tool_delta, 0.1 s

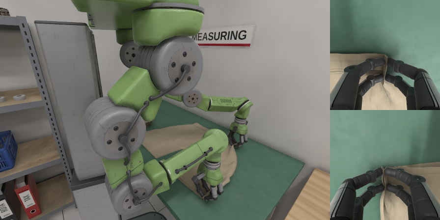R 173 551 447, 1 100 -1, -60 1 80, 1, tips 18 -10 142, 18 7 141, -18 8 141, -18 -8 141. L 428 551 786, 1 100 -1, 60 -2 -80, 1, tips 18 10 142, 18 -7 140, -18 -8 141, -18 7 141. Base. Camera 566, 0 39 92, 100 -1 0

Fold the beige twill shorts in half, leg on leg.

R500503500500500500503t500492504i500508505m500508505r500492505 L499496500500500500503t500508504i500491505m500492505r500508505
